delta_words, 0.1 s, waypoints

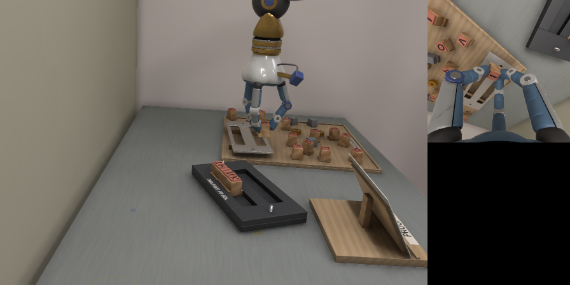R 115 265 927, 1 100 0, -99 1 -14, 14, tips 0 -27 146, 8 5 146, -8 5 147. Base. Camera 347, 2 32 95, 100 -6 0

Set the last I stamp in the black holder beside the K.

R left 30 near 120 ccw 3 close 14t500507498i497496499m503495499 B500500500
